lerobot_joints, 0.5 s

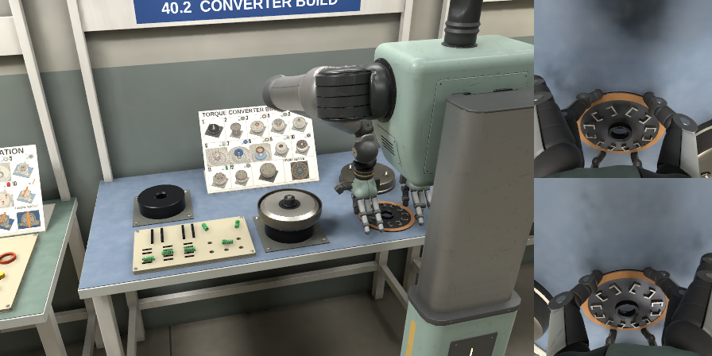R joints 83 32 -125 112 -53 -18 -15, 389 -155 3, 0 3 -100, -100 1 0, 60, tips 0 -40 145, 23 102 129, 0 38 146, -23 103 129. L joints 76 13 -114 101 -64 -18 -4, 388 23 3, 0 -2 -100, 100 -1 0, 59, tips 0 40 145, 23 -103 129, 0 -37 146, -23 -102 130. Torso joints 846. Base. Camera -803 591 827, 86 -19 -47, -22 -97 -2
{"right_j1.pos": 83.3, "right_j2.pos": 32.3, "right_j3.pos": -125.0, "right_j4.pos": 111.7, "right_j5.pos": -53.2, "right_j6.pos": -18.4, "right_j7.pos": -15.0, "right_grip.pos": 48, "right_thumb_x.pos": 0.0, "right_thumb_y.pos": -39.8, "right_thumb_z.pos": 145.2, "right_index_x.pos": 23.0, "right_index_y.pos": 102.3, "right_index_z.pos": 129.4, "right_middle_x.pos": 0.0, "right_middle_y.pos": 37.9, "right_middle_z.pos": 146.3, "right_ring_x.pos": -23.0, "right_ring_y.pos": 102.7, "right_ring_z.pos": 129.1, "left_j1.pos": 76.4, "left_j2.pos": 13.1, "left_j3.pos": -114.4, "left_j4.pos": 100.9, "left_j5.pos": -63.7, "left_j6.pos": -18.2, "left_j7.pos": -4.3, "left_grip.pos": 47, "left_thumb_x.pos": 0.0, "left_thumb_y.pos": 39.5, "left_thumb_z.pos": 145.1, "left_index_x.pos": 23.0, "left_index_y.pos": -102.9, "left_index_z.pos": 128.9, "left_middle_x.pos": 0.0, "left_middle_y.pos": -37.4, "left_middle_z.pos": 146.1, "left_ring_x.pos": -23.0, "left_ring_y.pos": -101.7, "left_ring_z.pos": 130.0, "t1.pos": 845.5, "forward.pos": 0.0, "left.pos": 0.0, "turn_left.pos": 0.0}

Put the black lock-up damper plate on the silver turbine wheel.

{"right_j1.pos": 82.8, "right_j2.pos": 29.0, "right_j3.pos": -125.0, "right_j4.pos": 110.3, "right_j5.pos": -52.8, "right_j6.pos": -17.8, "right_j7.pos": -13.0, "right_grip.pos": 39, "right_thumb_x.pos": 0.0, "right_thumb_y.pos": -35.5, "right_thumb_z.pos": 144.9, "right_index_x.pos": 23.0, "right_index_y.pos": 100.3, "right_index_z.pos": 131.4, "right_middle_x.pos": 0.0, "right_middle_y.pos": 29.1, "right_middle_z.pos": 146.2, "right_ring_x.pos": -23.0, "right_ring_y.pos": 100.7, "right_ring_z.pos": 131.1, "left_j1.pos": 75.6, "left_j2.pos": 10.4, "left_j3.pos": -113.9, "left_j4.pos": 98.3, "left_j5.pos": -63.7, "left_j6.pos": -17.6, "left_j7.pos": -4.1, "left_grip.pos": 40, "left_thumb_x.pos": 0.0, "left_thumb_y.pos": 36.4, "left_thumb_z.pos": 144.9, "left_index_x.pos": 23.0, "left_index_y.pos": -101.9, "left_index_z.pos": 130.0, "left_middle_x.pos": 0.0, "left_middle_y.pos": -33.2, "left_middle_z.pos": 146.5, "left_ring_x.pos": -23.0, "left_ring_y.pos": -101.7, "left_ring_z.pos": 129.0, "t1.pos": 845.3, "forward.pos": 0.0, "left.pos": 0.0, "turn_left.pos": 0.0}
